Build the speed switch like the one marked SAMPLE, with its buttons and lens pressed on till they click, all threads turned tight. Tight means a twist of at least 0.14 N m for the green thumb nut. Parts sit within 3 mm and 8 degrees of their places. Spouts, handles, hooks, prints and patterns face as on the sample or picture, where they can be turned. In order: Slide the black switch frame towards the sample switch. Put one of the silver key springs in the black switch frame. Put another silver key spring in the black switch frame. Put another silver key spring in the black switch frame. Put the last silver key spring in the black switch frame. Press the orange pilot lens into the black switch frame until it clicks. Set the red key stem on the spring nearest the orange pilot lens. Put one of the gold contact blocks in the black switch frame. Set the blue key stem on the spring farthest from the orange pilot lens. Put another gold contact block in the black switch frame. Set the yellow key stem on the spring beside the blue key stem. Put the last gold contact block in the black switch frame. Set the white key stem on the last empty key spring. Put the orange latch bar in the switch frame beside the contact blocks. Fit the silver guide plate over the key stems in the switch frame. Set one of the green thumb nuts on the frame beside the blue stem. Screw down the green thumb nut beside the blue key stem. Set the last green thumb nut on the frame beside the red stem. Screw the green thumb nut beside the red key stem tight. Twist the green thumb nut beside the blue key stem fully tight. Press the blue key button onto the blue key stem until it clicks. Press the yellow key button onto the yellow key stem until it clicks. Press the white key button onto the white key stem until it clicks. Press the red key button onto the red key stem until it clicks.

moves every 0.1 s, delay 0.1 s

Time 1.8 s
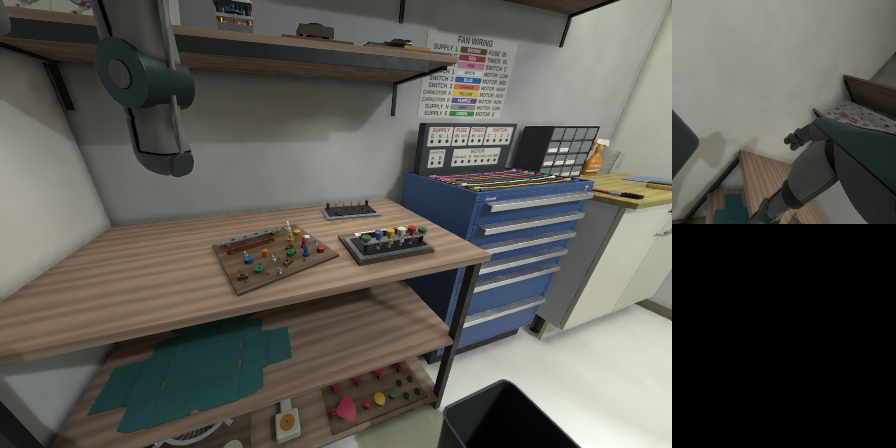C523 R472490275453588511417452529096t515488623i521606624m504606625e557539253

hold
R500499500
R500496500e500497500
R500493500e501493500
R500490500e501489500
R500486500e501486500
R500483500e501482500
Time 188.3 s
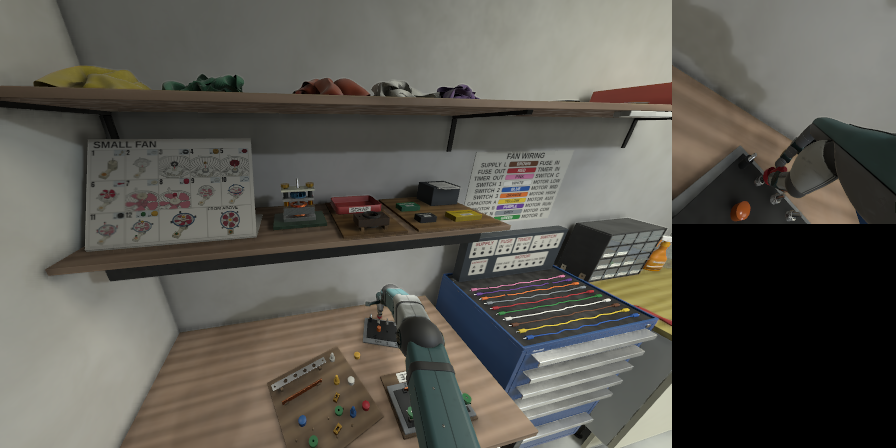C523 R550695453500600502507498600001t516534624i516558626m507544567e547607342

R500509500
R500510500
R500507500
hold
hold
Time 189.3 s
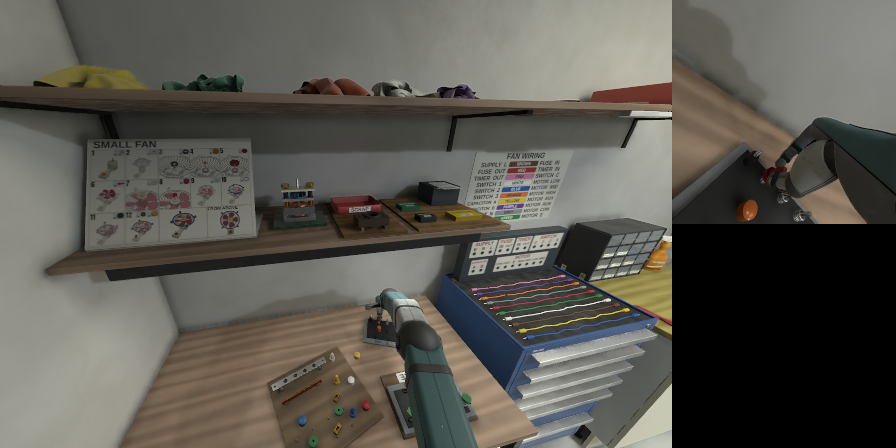C523 R550699453500600502507498600003t516534625i516558626m507544568e547611343

Rt500495500i499506500m500500502
Rt500498500
hold
R500498500m500500502
R500489500m500500502
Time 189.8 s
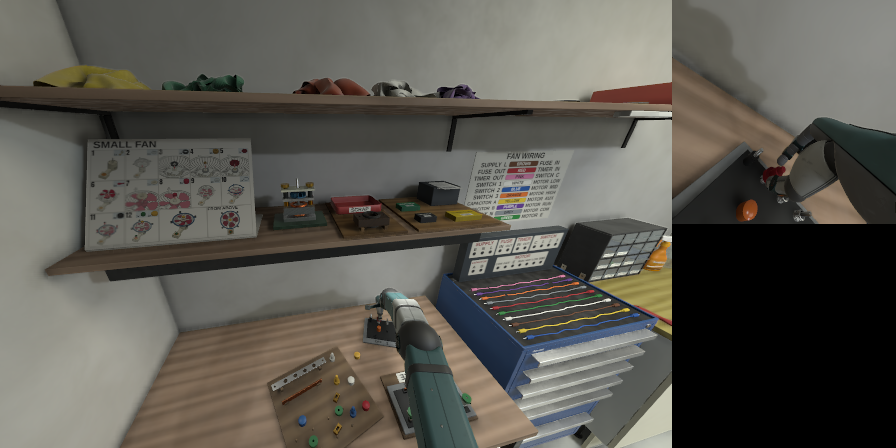C523 R550699453500600502507498600010t516529625i515565626m507544569e547611342

R499477498500499500500t500495500i500504500
R494467491500497498500t500492500i500508500m499500502
R488465483500494497500m499500502
R481478472500491495500m500500502
R476494465499488494500m500500502
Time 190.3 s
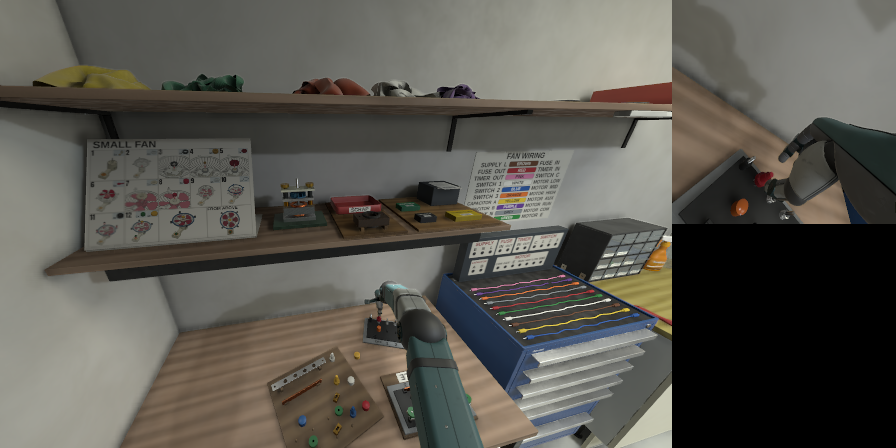C523 R548687449503600502502498600020t516523625i515571626m506544572e545597339

R474502462499487493500t500499500m500500502
R473503462500487493500
R473503461501487494500
R473504460501487494500
R473505460501487493500
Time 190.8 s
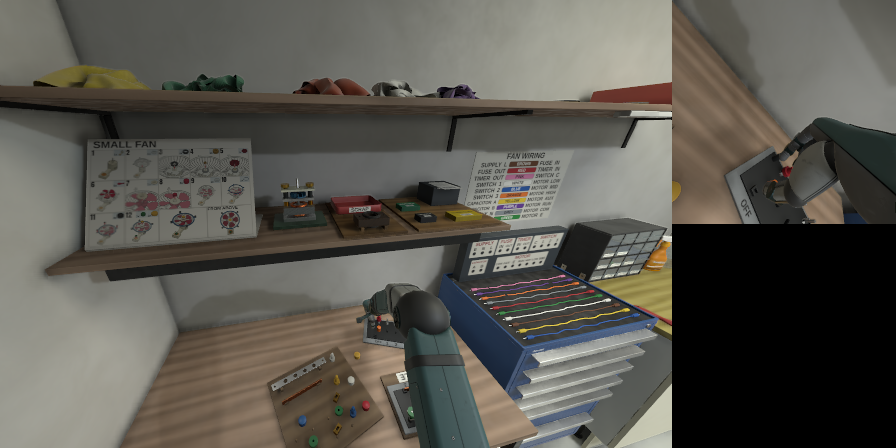C523 R535686429514599505479498598022t515521625i515573626m506544574e539578331

R473504461501486493500
R473504461501486494500
R473504461502487494500
R473504461502486494500
R473504460503486494500
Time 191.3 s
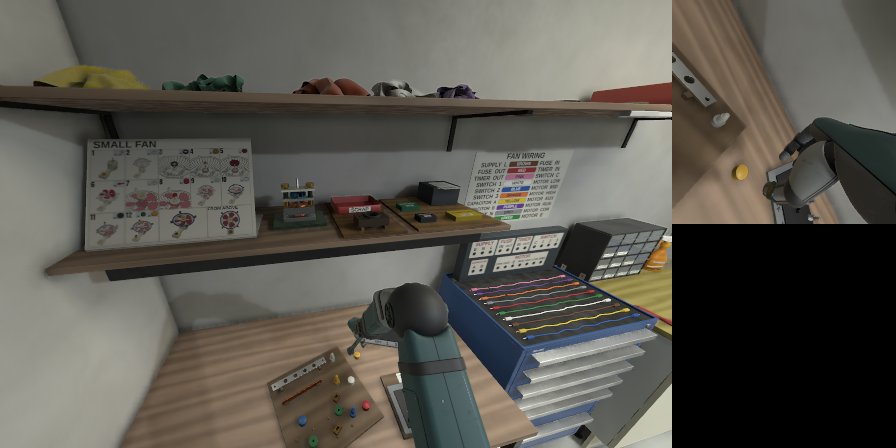C523 R521688408524596514454498589022t515521625i515573626m506544574e532568322

R474504460503486494500
R474504460503486495500
R474505460504486495500
R473505460504485495500
R473504460504485495500
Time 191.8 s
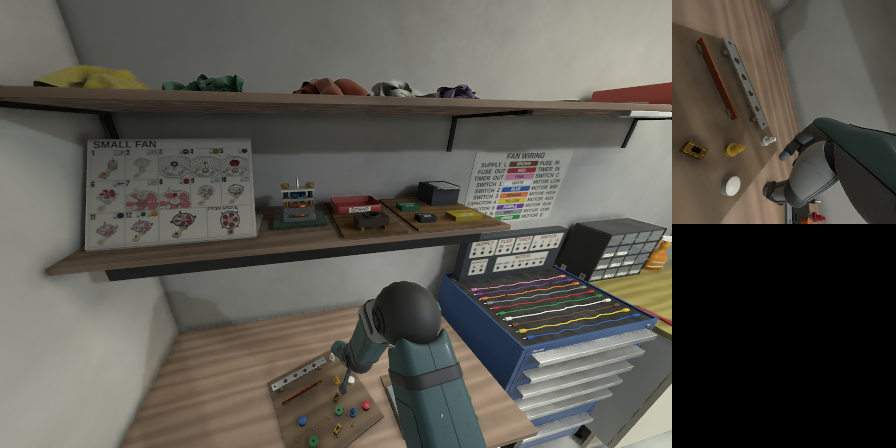C523 R508690387529592528432499573022t515521625i515573626m506544574e525562315

R474504459504485496500
R474505459505485496500
R475505460505485497500
R475505460505485497500
R474504459506484497500
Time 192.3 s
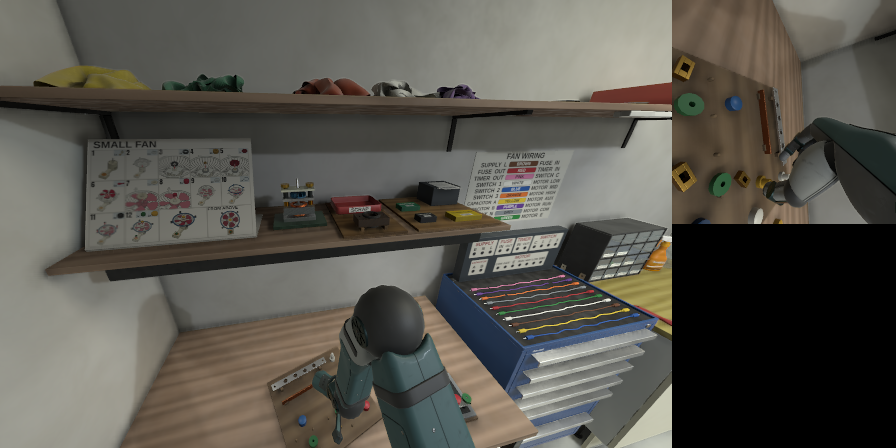C523 R494692366526586544414500551022t515521625i515573626m506544574e517560310

R474504459506484497500
R474505459506484498500
R473506462506484498500
R473508465506484498500
R478518466505486499500
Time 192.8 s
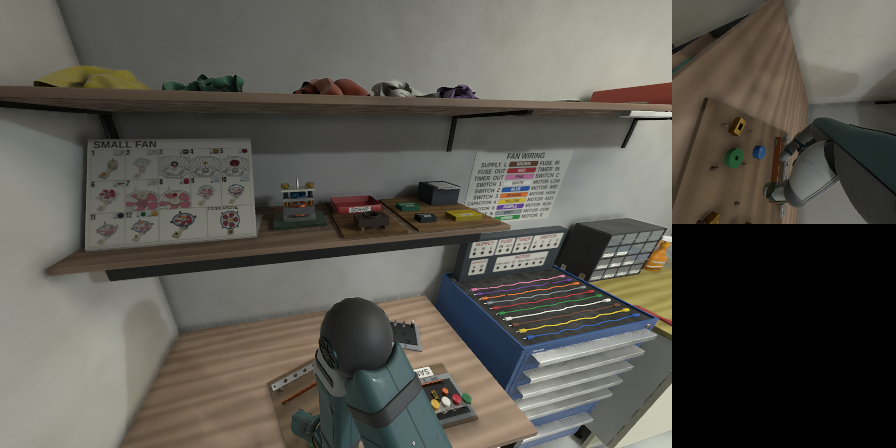C523 R480694345514579560403500523022t515521625i515573626m506544574e505562306

R486529469504489500500
R493530481503493500500
R497524492
R499514497
R499506499
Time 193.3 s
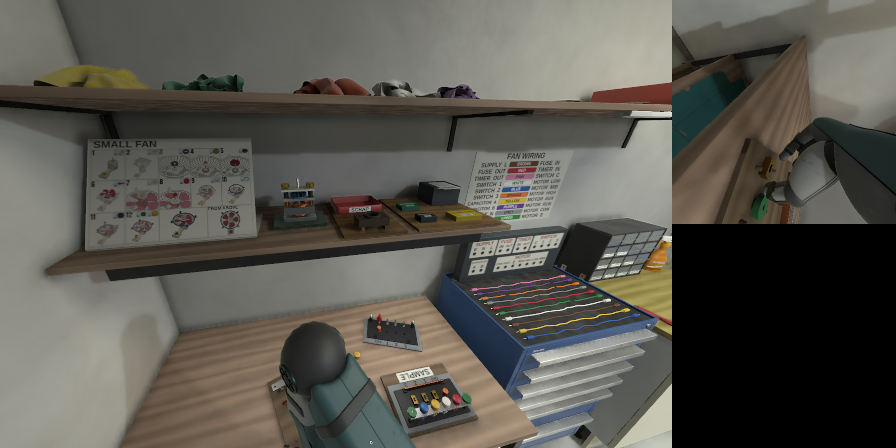C523 R473706333504574567400500506022t515521625i515573626m506544574e490577309

R500502500
hold
R500500500
hold
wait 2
R502500498
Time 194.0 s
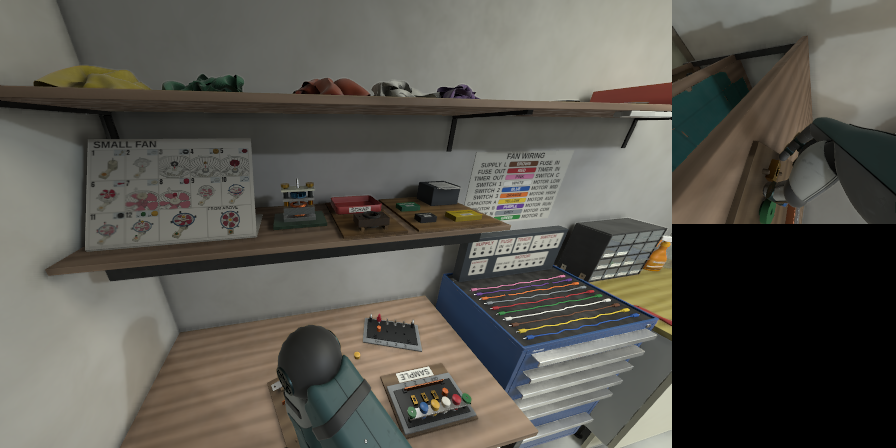C523 R473708333504574567400500506022t515521625i515573626m506544574e489579310

R503500496
hold
R500500499500500500500
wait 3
Rt500503499i500496499
R501499499m500500499
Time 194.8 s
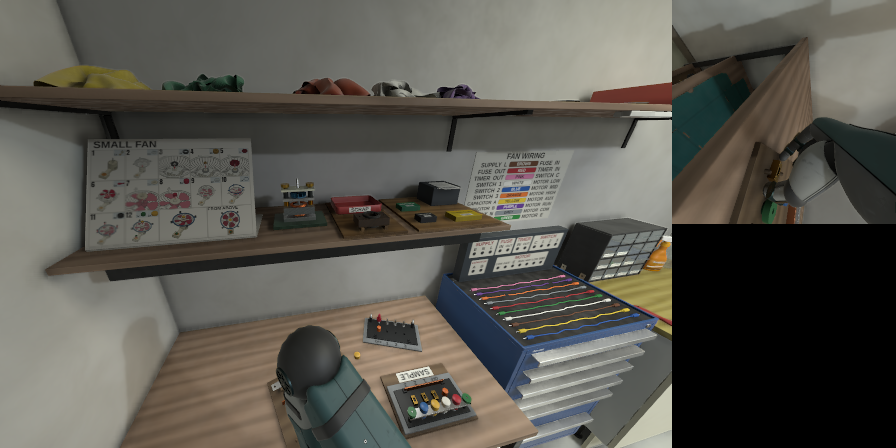C523 R474708332504574567400500506022t515521625i515573626m506544574e489580310

Rt500505500i500494500m500500501
hold
Ri500496500m500500501
Rt500504500i500494500
Rt500504500i500494500
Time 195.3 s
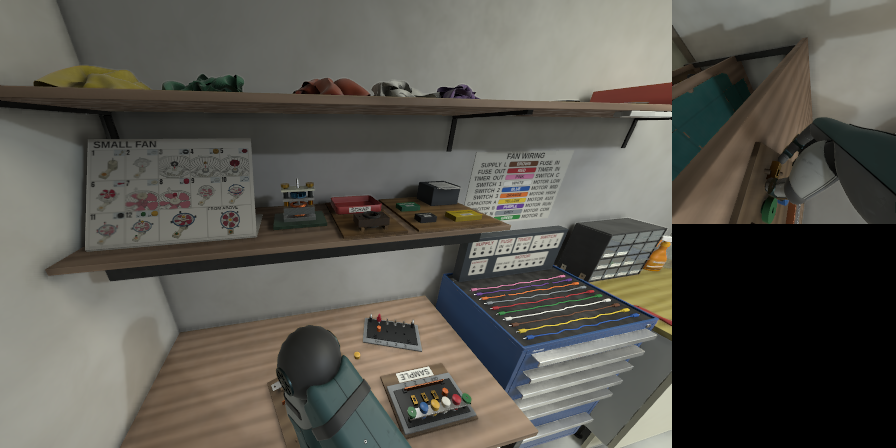C523 R474708332504574567400500506014t516526624i516567626m506543575e489579310

Rt499502500i499499500
Rt500502500i500497499m500500499
Rt500502500m500500498
R500500500498501500500t500505500i501495500m500500499
R500500501496502500500m500500501
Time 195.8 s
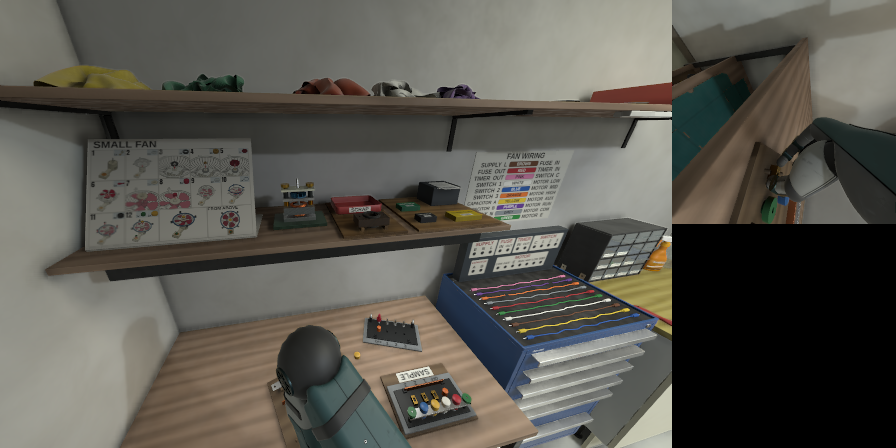C523 R474708332504575567400500506007t515530624i516561625m506544573e489579310

R500499502494504501500t499505500i500496500m500500501
R499499502492506501500t499505500i500495500
R499499502490507501500t500505500i500495500
R500499502490508502500t500505500i500495500
R500499501489509502500t500505500i501495500
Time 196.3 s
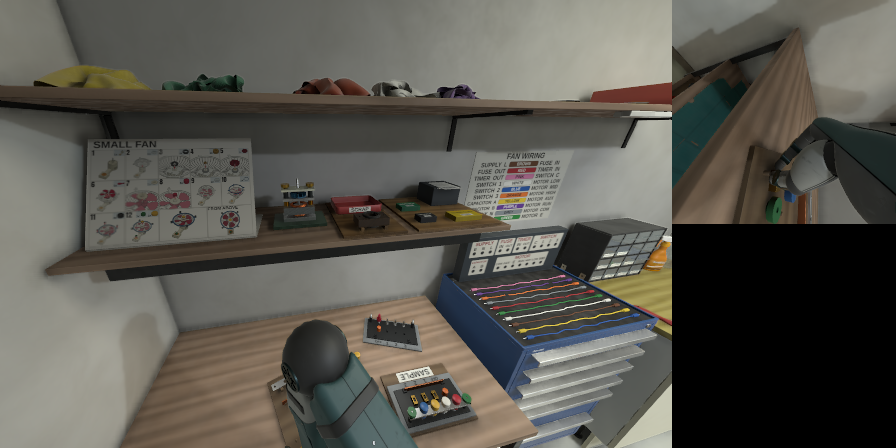C523 R474708332509583555401500516000t515537625i516555626m506544574e492575308

R500498502489510502500t500505500
R500498502490510503500t500503499i500496499m500500499
R500499502490511503500t500503499i500497499
R500500502490512504500
R500499502490513504500m500500499
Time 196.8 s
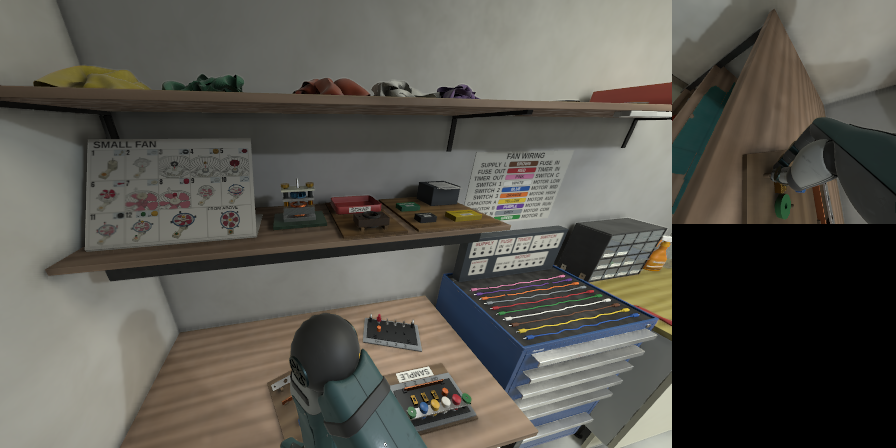C523 R474708332513593535406500535000t515541624i517551625m506544573e495570307

R500499502490513504500m500500499
R500499503491513505500m500500499
R501499503491514505500m500500499
R501499502491515506500
R501500502492515507500
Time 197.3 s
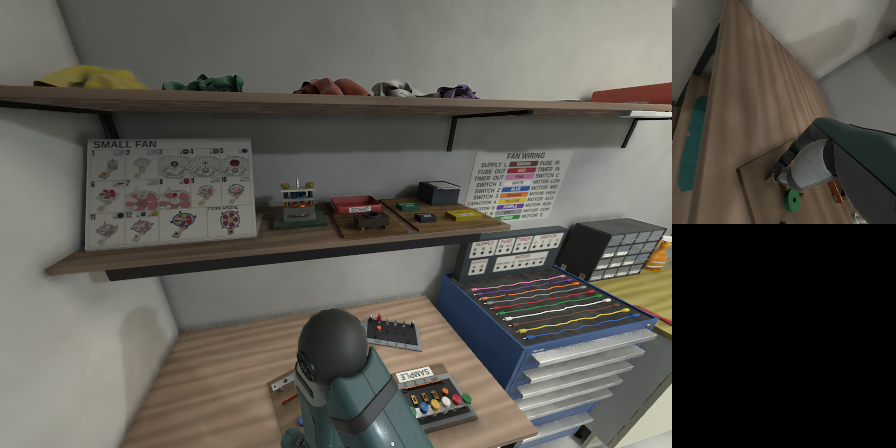C523 R474708333511598515418500558000t514541625i516552626m506544572e498567307

R502500502492515507500
R502500502492515507500
R502500501493515508500
R502500501494514508500
R502500501495513507500
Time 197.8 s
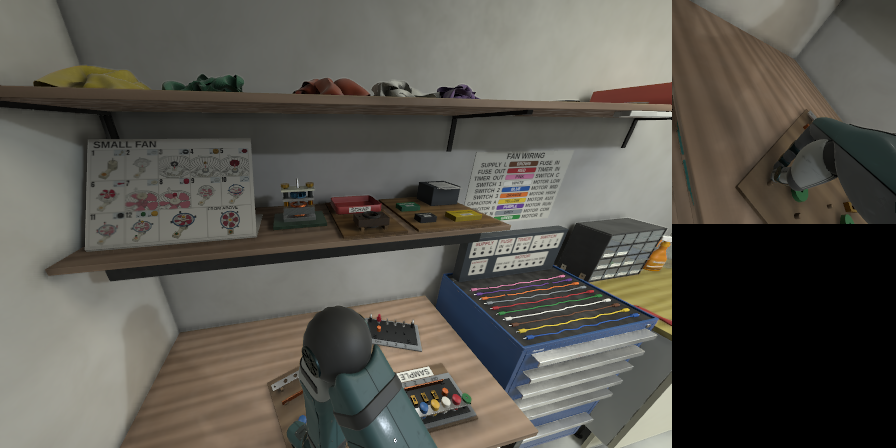C523 R474708333498600499438500578000t514541624i516552626m506544572e500567308

R502500501496510505500
R502500501497506503500
R501500500499503502500t501497500i500502500
Rt501489500i499511501m500500501
Rt501483500i499518500m500500502
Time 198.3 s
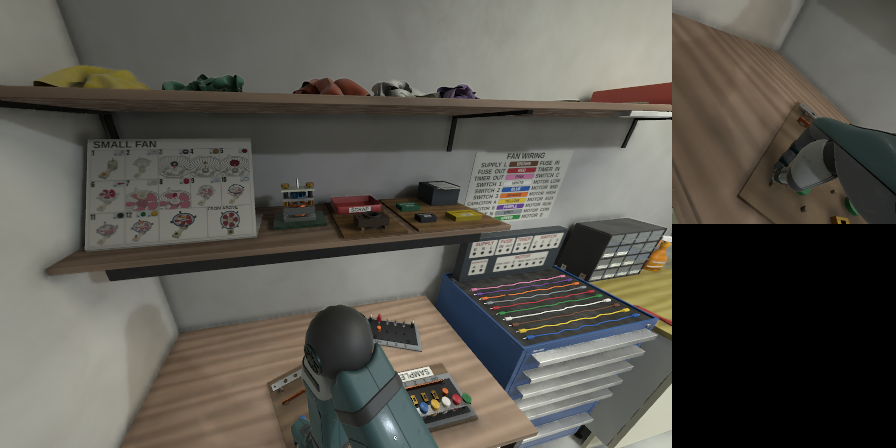C523 R474708333491599495449500586000t514540624i516553626m506544572e500568309

Rt501483500
Rt500482501i499509499
Rt500482501
Rt500482502
Rt500483502
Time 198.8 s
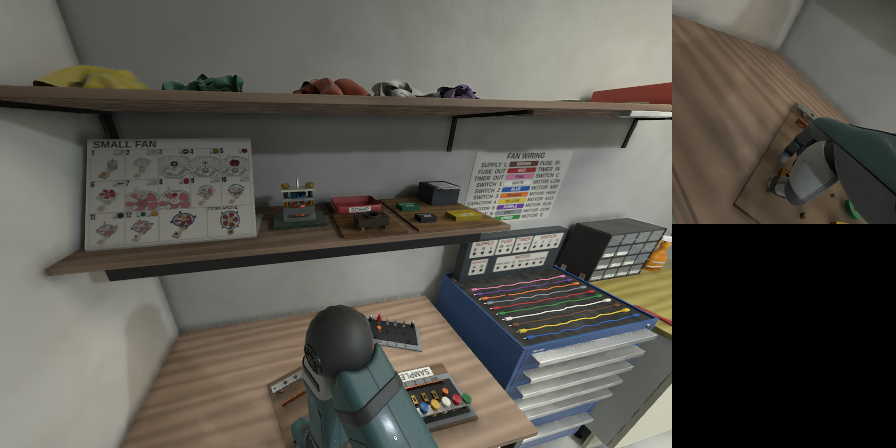C523 R474708333490599495449499586013t515529622i515570625m506544574e500568309

Rt500485502
Rt500485502
Rt500485502
Rt501485502i500502500
Rt501485502
Rt501485502
Rt501484502i500503501
hold
R502501497i499503501
R502495497
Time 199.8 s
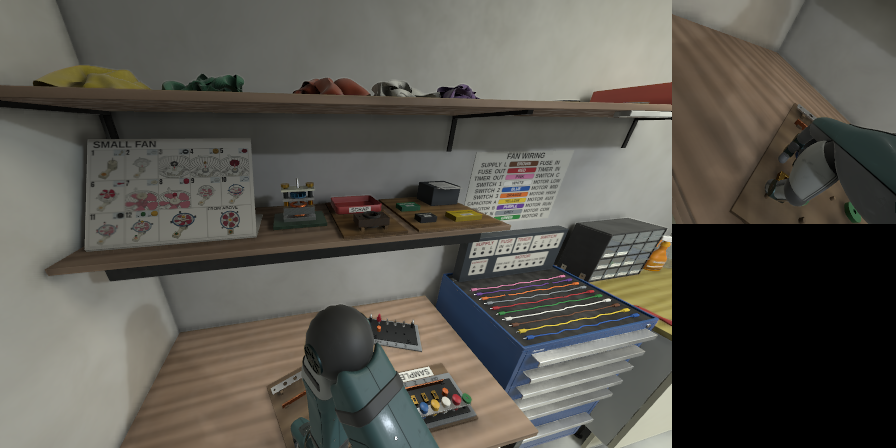C523 R474707334490599495449499586016t515525624i516569625m506544574e500567309

R502486498t501481501i499507501
R505478500499503501500t500485500i499505500
R507473503498507503500t499505499i500502499
R510480505497511505500t499512499i500499499
R513490506497514507500
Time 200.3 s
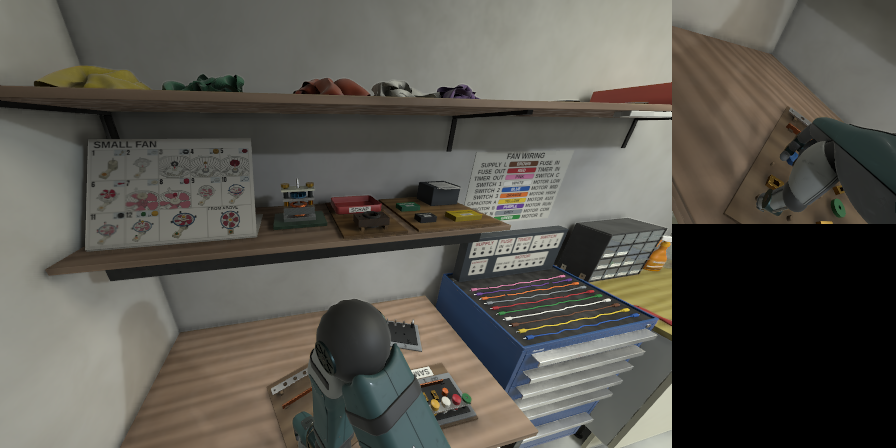C523 R476699334488599494453500588035t516509625i515574626m506544574e506560303

R515496508497516508500t500507500
R514498509497516508500t500503500
R513498511498515508500
R512498514499515509500
R511498516499515509500
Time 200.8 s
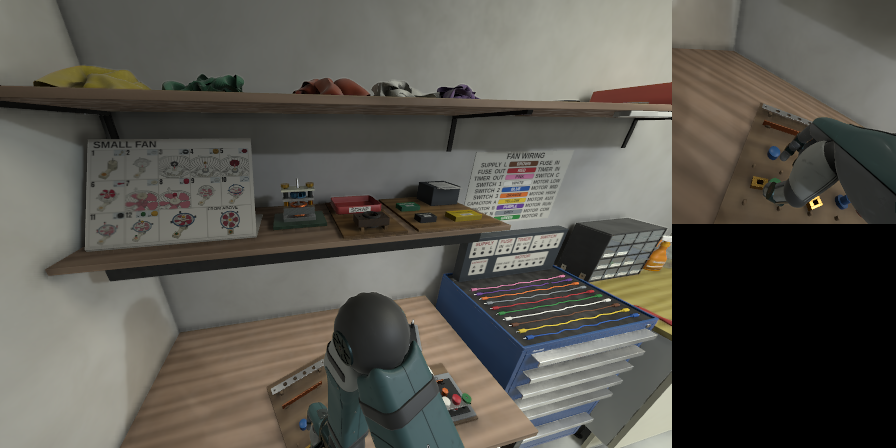C523 R482695338472596494480500598023t515521625i515573625m506544574e511558305

R512498516499514509500
R513498515500513508500
R513498514500513508500
R513498514501513509500
R513498514502512509500
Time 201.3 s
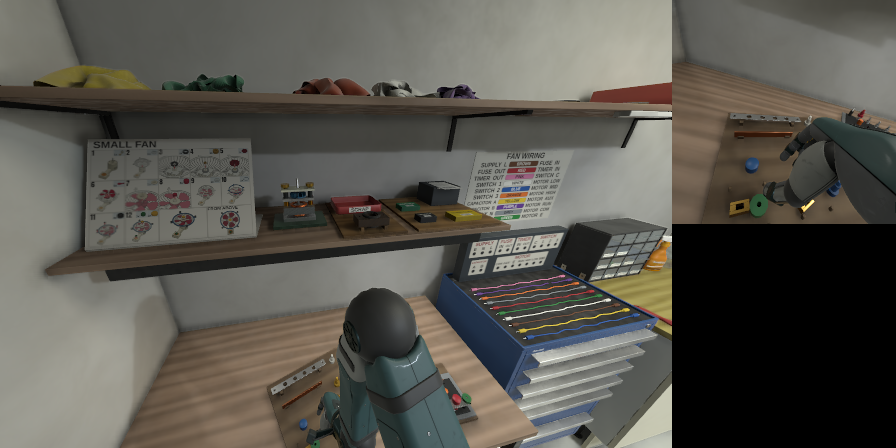C523 R487694346456590502506500600023t515521625i515573625m506544574e515560310

R513498514502512508500
R514498513502511508500
R514498512502511508500
R515500511502511508500
R515507506503510508500
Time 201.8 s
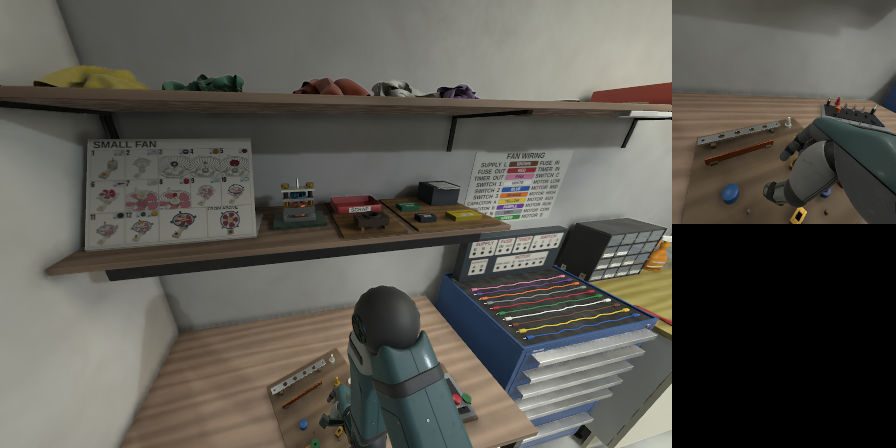C523 R494693354444581516528500596023t515521625i515573625m506544574e518563315

R516516499503508507500
R514527488502505504500
R512534480501503502500
R509528480
R506518486
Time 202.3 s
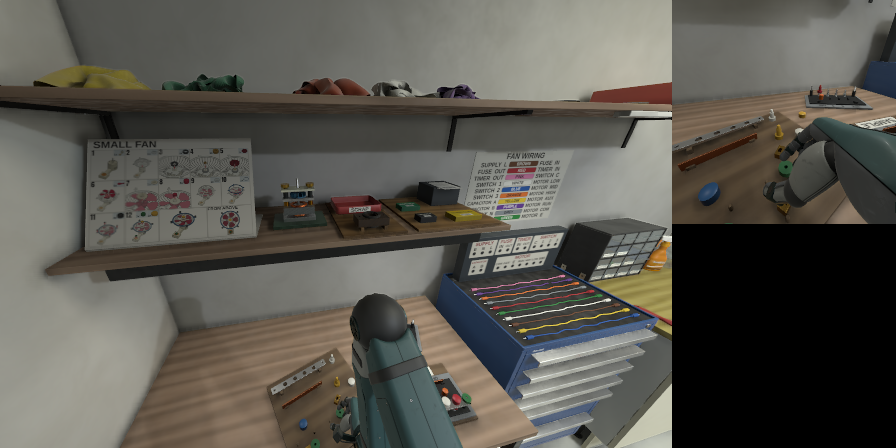C523 R501703351439574526539500592023t515521625i515573625m506544574e518580328

R503510491
R501505496
R500502499
hold
hold
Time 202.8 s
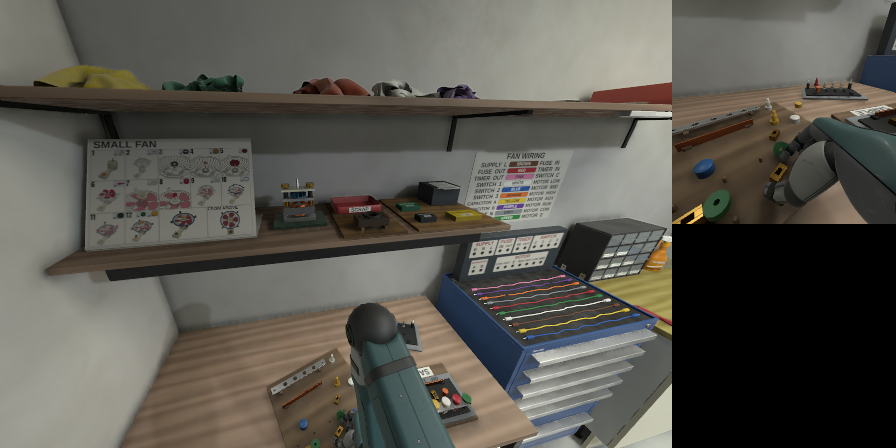C523 R502708347439574527540500592022t515521625i515572625m506544574e517588332

hold
Ri500501501
hold
hold
hold
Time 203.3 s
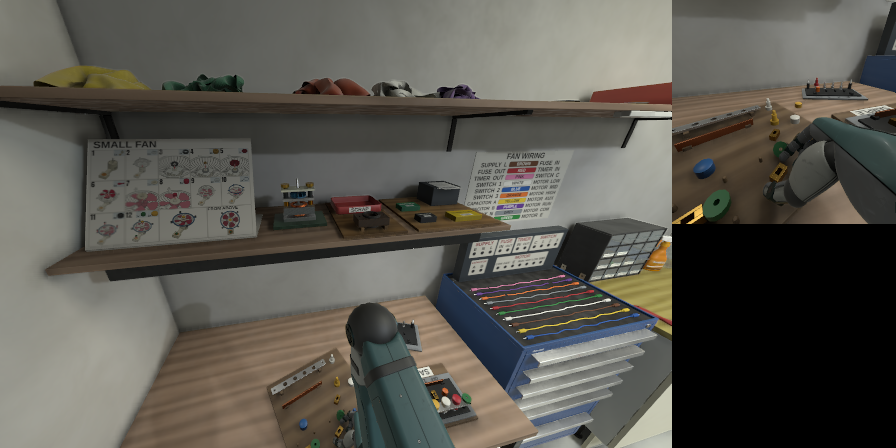C523 R502708347439574527540500592022t515521625i515573626m506544574e517587332

hold
R501500499i500499499
R502500498t500506500i500492499
hold
R501500499i500495500
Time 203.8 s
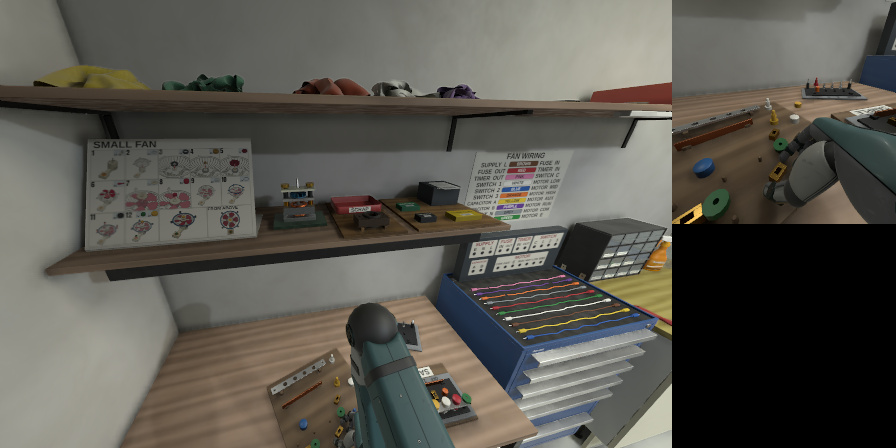C523 R503708346439575527540500592021t515522625i515571625m506544574e517588332

Rt500502500i500495500
Rt500499500i500495500
hold
Rt500506499i501497499
Rt500510498i501496499m500500497
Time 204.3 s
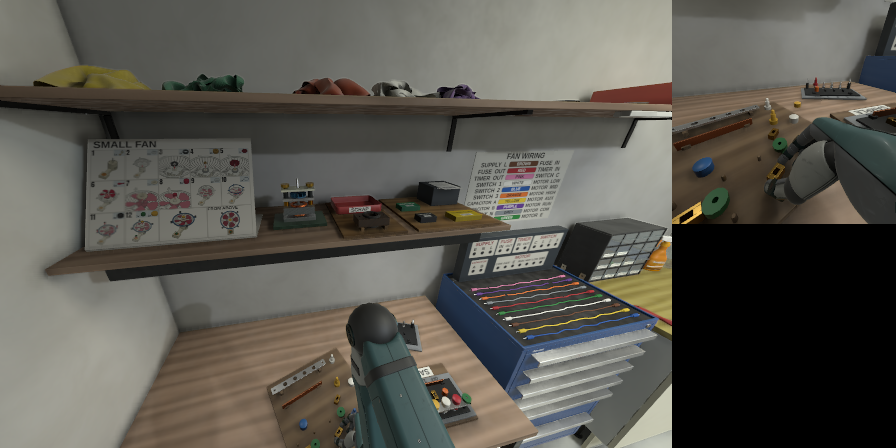C523 R503708346439575527540500592015t515524625i515564626m506544574e517588332

R500499502t500508498i500498499
R497491509t500507499i500496499m500500497
R495481518i500495499m500500497
R495469525500501500500m500500497
R499462528500502500500
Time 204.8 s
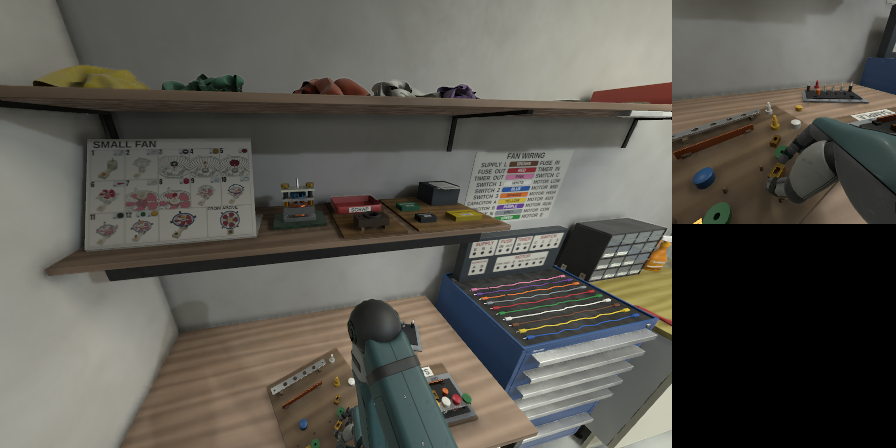C523 R502704350439575527540500592012t515528624i515565626m506544570e518582329

R513470524500505500500
R526484520500508500500
R530497521500509500500
R530503525500509500500
R528506532500509500500
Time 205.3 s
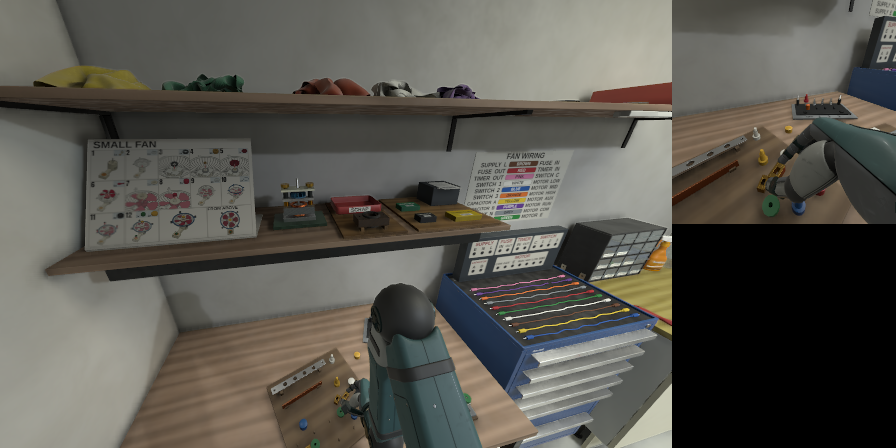C523 R509692363442574533549500587012t515528625i515565626m507544568e527567321

R526506540500508500500i501493498m500500499
R526505544500507500500t501507498i501492498m500500498
R526505544501507500500t501508498i501491498m500500497
R526506543501506500500t501509498m500500497
R525510542500506499500t501510498i502490497
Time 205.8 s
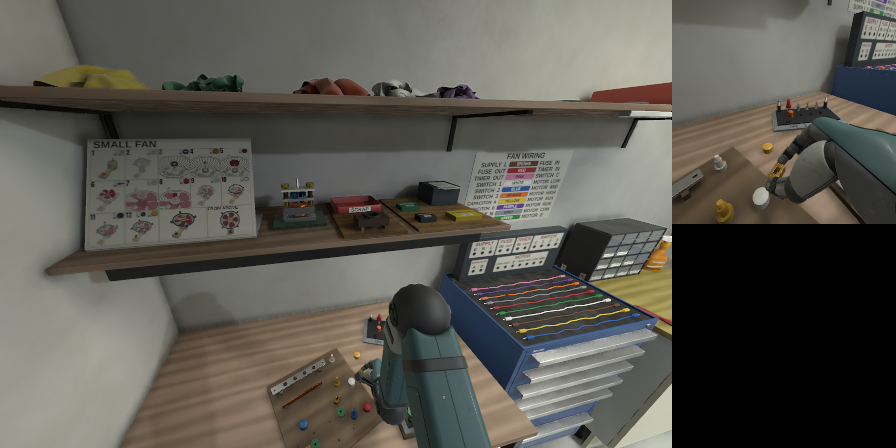C523 R523696384447574541561500579012t515528624i515565626m507544566e536571326

R521521534500504499500t501511497i502489496m500501498
R516531524500503500500m500501498
R509529512
R504521503i501490497
R502511500t501509498i501491498
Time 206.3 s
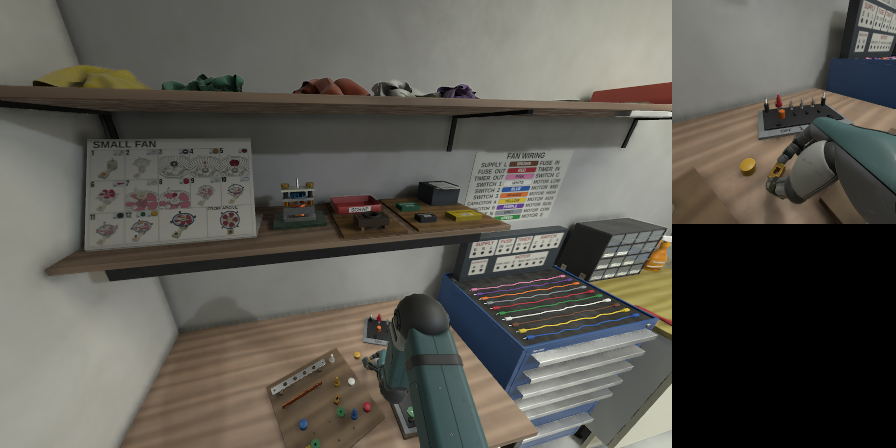C523 R532707400450574544567501575012t515528624i515564625m507545563e541584334

R501505499t501506499i501494499
R501503499500500500500t501505499i501495499m500500502
hold
Rt501505499m500499503
hold
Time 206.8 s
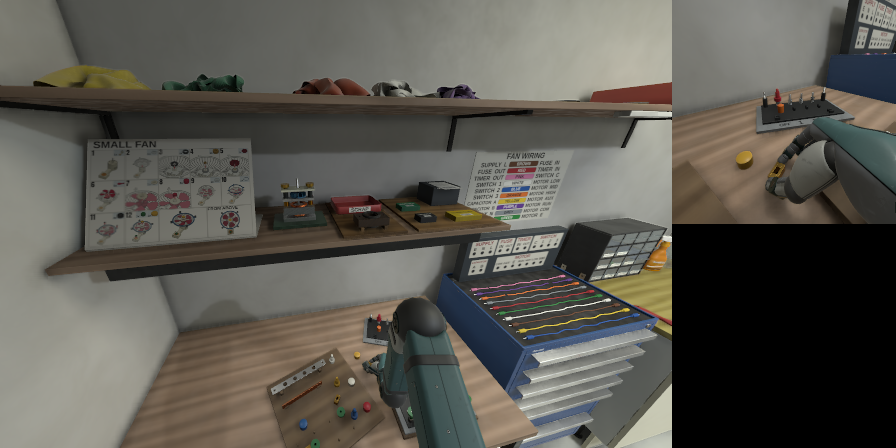C523 R532711400450574545567500574013t515527624i515565625m507545564e541587336

hold
R500499500499499499500t500504499i500495499m500500502
R499499500498498497500
R499499501496496495500
R499499501495495494500
R499498501494493492500i501496499m500500501
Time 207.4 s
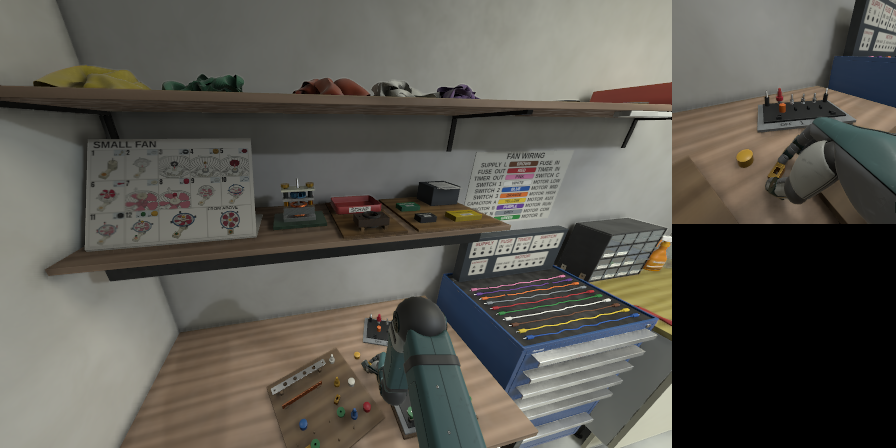C523 R532711400452578541564500577013t515527624i515565625m507544567e541586335

R499498502493492491500t501504499
R499499502494492492500t501503499i501497499m500500502
R499499502494491491500t501503500
R498498502494490491500m500500502
R498499501495490491500t500503500i500497500
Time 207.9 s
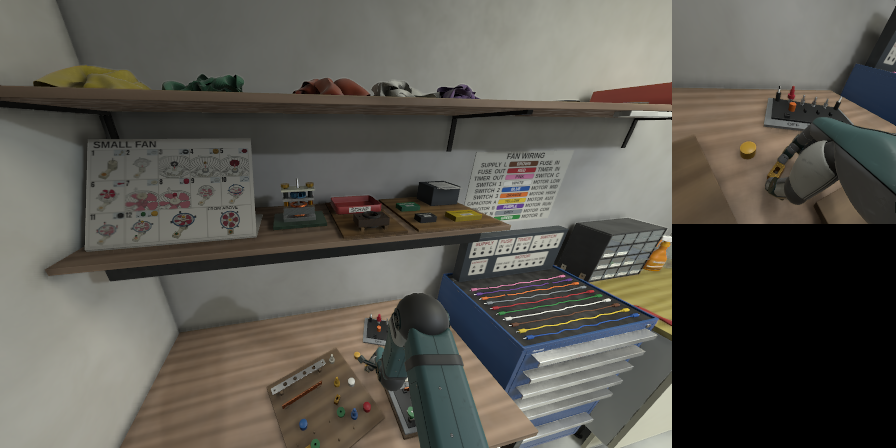C523 R532710400460588525552500585013t516527624i516565625m507544569e541582333

R499499501495490491500
R499499502496489490500m500500501
R498499502496488490500
R498499501496487490500
R498499501497487490500t500502499
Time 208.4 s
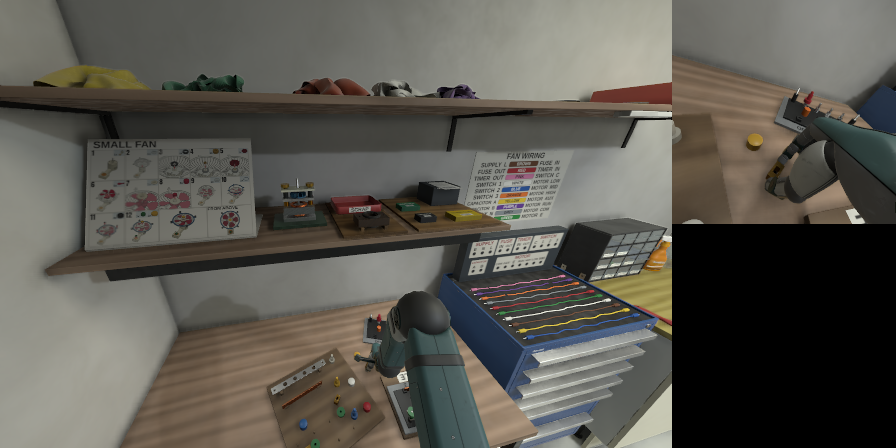C523 R532710401473596510534500594013t516527625i515565626m507544570e540580332

R498500501498487490500
R498500501498486490500
R498500501498485489500m499500501
R498500500499485490500
R497500500500486490500
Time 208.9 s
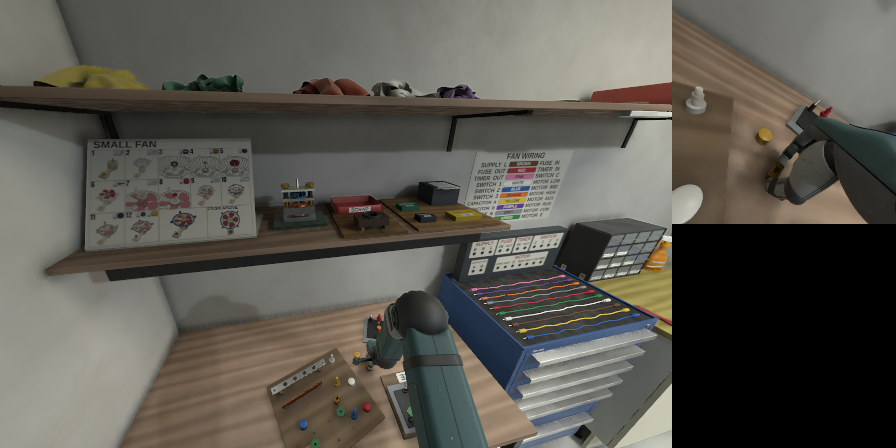C523 R532710401492600501508500600013t516526624i515565626m507544571e539579331

R497500500501486491500
R498500500501487491500
R499500500501491494500
R499500500500494496500t500502500i500498499
R499500500500497498500t500501500i500499500
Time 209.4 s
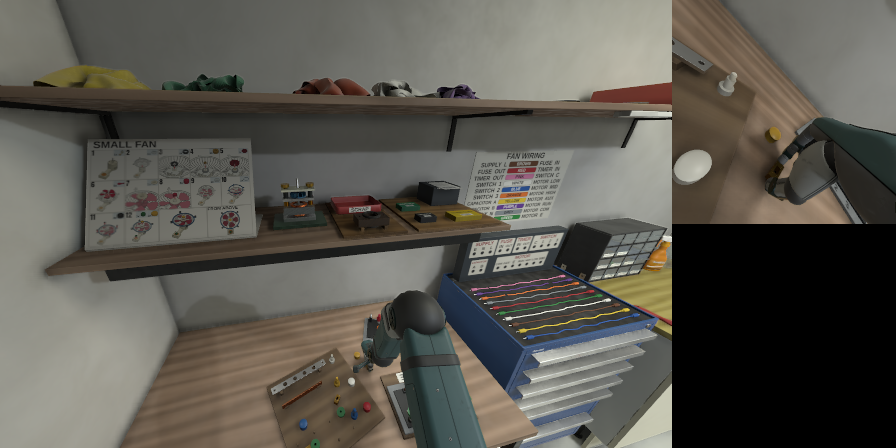C523 R531710401508600502485500599013t516526624i515565626m506543571e537579331

R500500500t500499500i500501500
Rt500497500i500504500
Rt500496500
Rt500498500i500504500
Rt500501500m500500501
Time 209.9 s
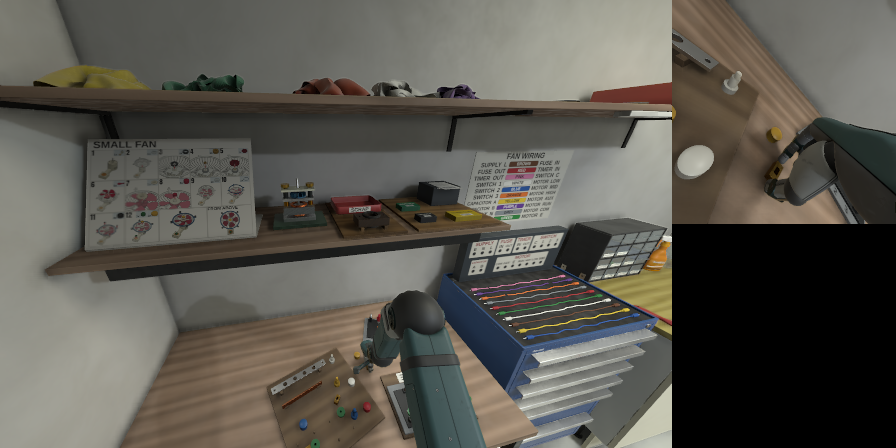C523 R531710401510600502482500598017t515524624i516568626m506544571e537579331

Rt500501500m500500502
hold
Rm500500502
Ri500499500
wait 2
R499500499500501501500
R499500498500502501500t500505500i500494500
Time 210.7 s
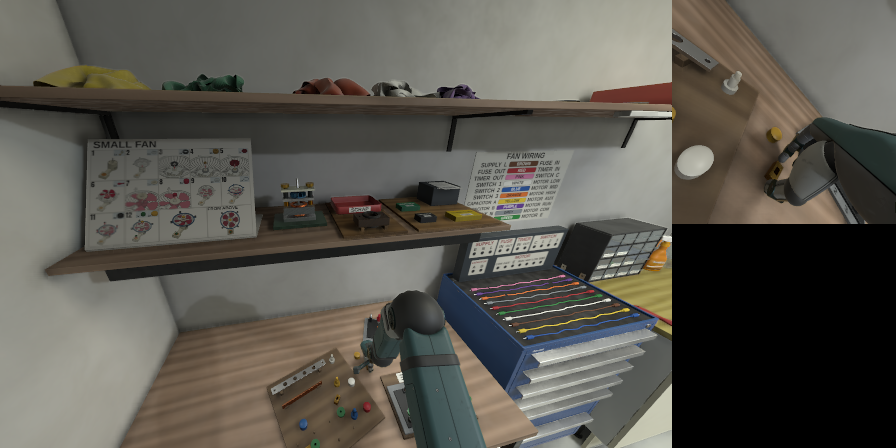C523 R531710401509600502482500598018t516524624i516570626m506543574e537579331

R499499498500501501500
Rt500505500i500494500
R500500500t500501499i500498499
Rt500504499i500494498m500500499
Rt500509498i501491497m500500497
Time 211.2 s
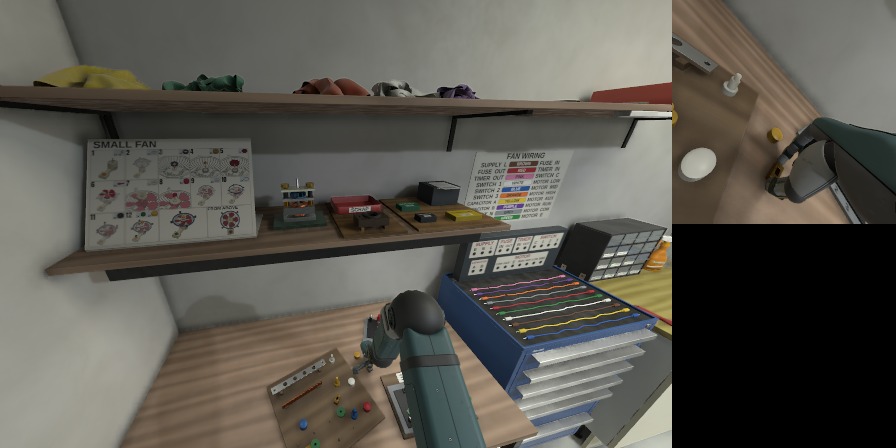C523 R531710400508600502484500599013t516527624i516565626m506543574e537579331

R500498500t500511497i501489497
R500489500t501511497m500500497
R503479502m500500497
R514474511500503500500m500500497
R527475521500506500500m500500497
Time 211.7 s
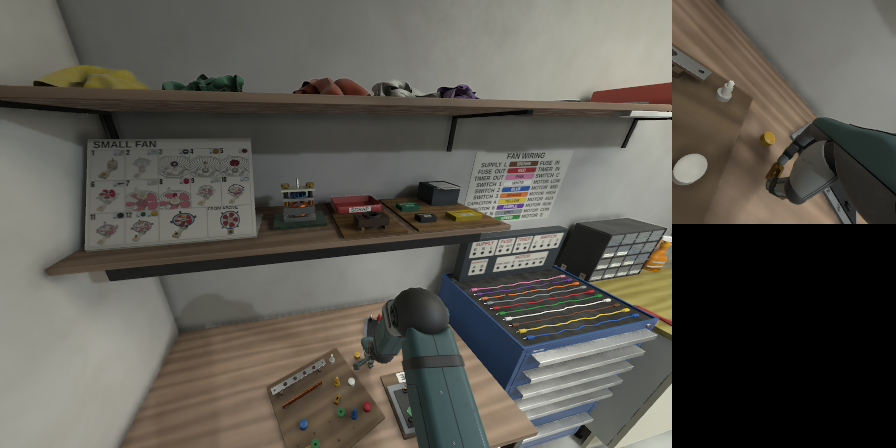C523 R532704401509600502484500599011t515528624i515564625m506544570e537576329

R537482529499507500500
R542488534500508500500m500500497
R545492535500508500500
R546493534500507500500m500500497
R546492535501507500500
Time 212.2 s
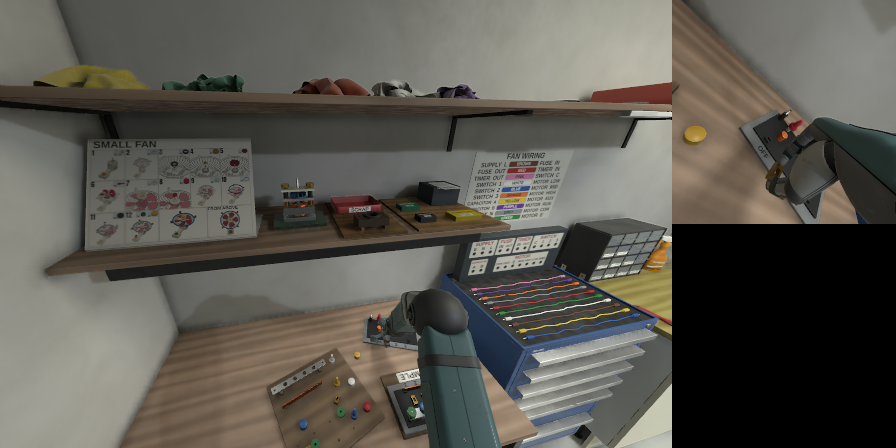C523 R553696418508600500498501600011t515528624i515564625m506544566e546577330

R545493535501507500500m500501498
R543499533500506500500
R540506529500505500500
R525514518501503499500
R510518507
